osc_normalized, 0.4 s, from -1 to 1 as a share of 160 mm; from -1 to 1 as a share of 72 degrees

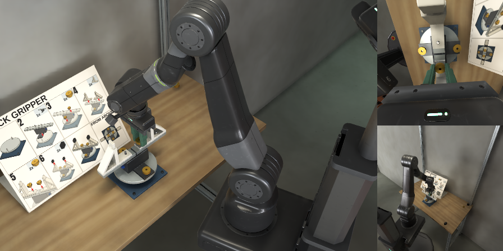R 453 -53 146, 0 0 -100, 96 -30 0, 23. Base. Camera -84 702 1131, 31 -63 -71, -90 -44 0

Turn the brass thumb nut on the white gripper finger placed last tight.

[-0.002, 0.000, -0.001, 0.001, -0.006, -0.659, 0.99, 0.000, 0.000, 0.000]
